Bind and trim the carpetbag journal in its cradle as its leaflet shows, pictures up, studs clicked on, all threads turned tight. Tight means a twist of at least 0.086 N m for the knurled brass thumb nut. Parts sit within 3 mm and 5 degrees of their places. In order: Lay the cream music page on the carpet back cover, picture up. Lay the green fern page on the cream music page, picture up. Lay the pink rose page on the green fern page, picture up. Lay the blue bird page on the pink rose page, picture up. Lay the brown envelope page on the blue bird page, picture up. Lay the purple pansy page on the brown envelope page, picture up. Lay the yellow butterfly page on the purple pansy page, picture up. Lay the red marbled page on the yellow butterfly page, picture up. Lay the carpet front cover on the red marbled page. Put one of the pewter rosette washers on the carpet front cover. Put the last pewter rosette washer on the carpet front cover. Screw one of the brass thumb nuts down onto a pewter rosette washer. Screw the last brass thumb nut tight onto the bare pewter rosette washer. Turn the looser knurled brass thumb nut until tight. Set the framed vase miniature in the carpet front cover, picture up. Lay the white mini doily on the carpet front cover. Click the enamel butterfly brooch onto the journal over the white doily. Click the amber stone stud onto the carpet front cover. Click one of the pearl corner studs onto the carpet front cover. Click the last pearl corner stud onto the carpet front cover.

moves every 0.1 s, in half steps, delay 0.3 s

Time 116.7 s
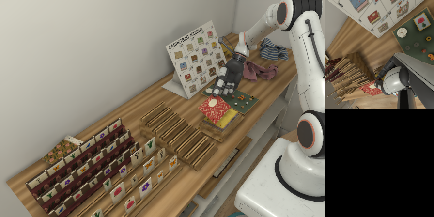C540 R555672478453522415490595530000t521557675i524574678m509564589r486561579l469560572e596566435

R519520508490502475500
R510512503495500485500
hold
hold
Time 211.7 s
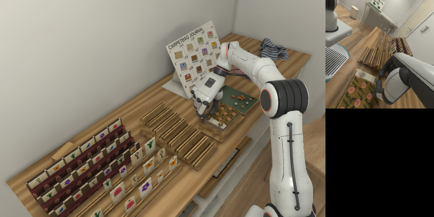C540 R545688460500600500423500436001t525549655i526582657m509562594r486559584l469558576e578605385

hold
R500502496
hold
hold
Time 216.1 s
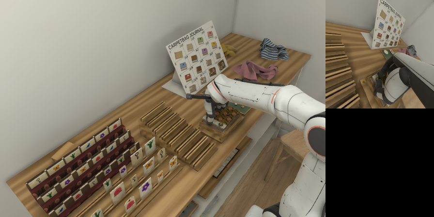C540 R546689460499600500521500598001t525551654i526582657m509564589r486561580l468560572e582589336

R498500496498596498500
R498500498498598498500
R496502498496600498500
R496502500496602498500
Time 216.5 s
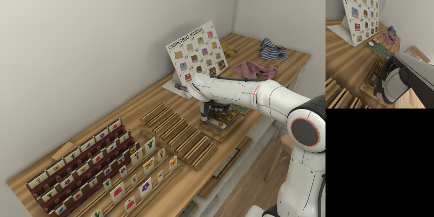C540 R546689459499600501570500572001t525551654i526581657m509564589r486561580l468560572e576590346

R496502500496606500500
R496502500496608500500
R498502502496610500500
R498502502498608502500
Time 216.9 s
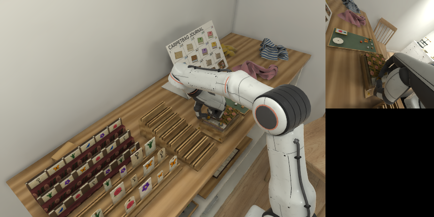C540 R546689459500600502600500504000t525551654i526581657m509564589r486561580l468560572e564597366

R498502502498610502500
R500502504498610502500
R500502504498602504500
R502500502500588504500
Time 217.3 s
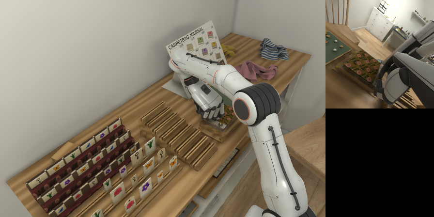C540 R545689459501600501571500429000t525551654i526581657m509564589r486561580l468560572e560609385

R502500502500580502500
R502500502500572502500
R502500502502560504500
R502500500502540504500
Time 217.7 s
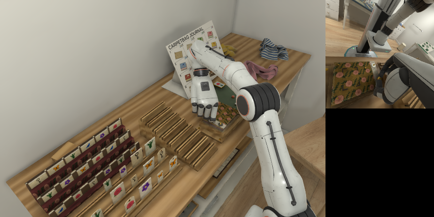C540 R545690460501600500502500400000t525551654i526581657m509564589r486561580l468560572e566615394

R502500500502516504500
hold
hold
Rt500505498i501493496
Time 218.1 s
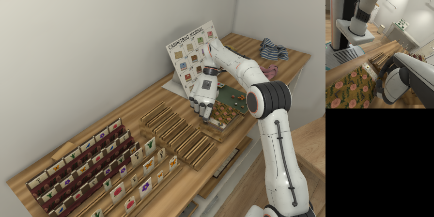C540 R545690460501600499459500409000t525551654i526581656m509564589r486561580l468560572e572612392

R502500498500498500500t500501499i500498499
R502498498500496500500t500499500i500501500
R500498500500492500500t500499500i500501500
R500496498500476500500t500498500i500502500
